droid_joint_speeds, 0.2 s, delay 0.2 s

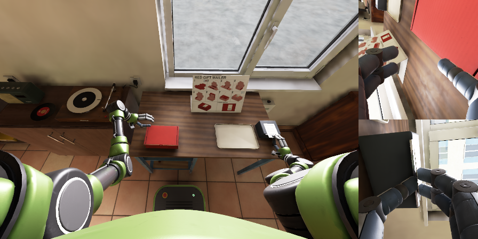R joints 68 27 37 52 -61 -99, 481 -663 80, 99 8 -7, 7 1 100, 0, tips 0 -7 144, 12 5 146, -12 5 146. L joints 17 18 77 21 -103 -97, 558 197 146, 4 -88 -47, -13 46 -88, 50, tips 0 34 145, 12 -33 147, -12 -33 146. Torso joints 686. Base. Head 0 58. Camera 103 -1 917, 53 0 -85, 0 -100 0

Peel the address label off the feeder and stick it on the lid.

[0.00, -0.19, 0.63, -0.15, -0.28, 0.37, 1.00, 0.000, 0.000, 0.000, 0.000, 0.000, 0.000, 0.000, 0.000, 0.000, 0.00, 0.00, -0.01, 0.00, 0.00, 0.00, 0.61, 0.000, 0.000, 0.000, 0.000, 0.000, 0.000, 0.000, 0.000, 0.000, 0.000, 0.000, 0.000, 0.00, 0.00, 0.00]
